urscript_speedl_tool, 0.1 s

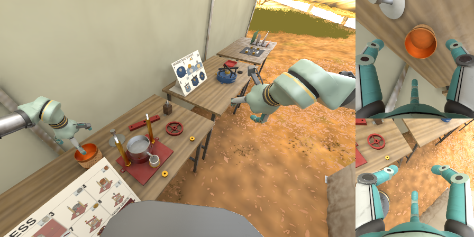R 255 317 399, 5 74 67, 99 2 -10, 80, tips 0 -48 147, 41 24 147, -41 24 147. L -490 555 419, -9 98 17, 63 18 -76, 138, tips 0 77 147, 66 -38 147, -67 -38 147. Base. Head 6 44. Camera 737, 0 69 72, 100 0 0

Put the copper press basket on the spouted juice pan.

speedl(in_tool([0.002, -0.002, 0.003, 0.00, 0.00, 0.00]), a=5) # right
rq_move(112) # right
set_thumb([0.000, 0.000, 0.000]) # right
set_index([0.000, 0.000, 0.000]) # right
set_middle([0.000, 0.000, 0.000]) # right
speedl(in_tool([-0.008, 0.002, 0.125, -0.39, -0.04, -0.12]), a=5) # left
rq_move(7) # left
set_thumb([0.000, 0.000, 0.000]) # left
set_index([0.000, 0.000, 0.000]) # left
set_middle([0.000, 0.000, 0.000]) # left
set_base([0.000, 0.000, 0.00])
set_head([0.00, 0.00])
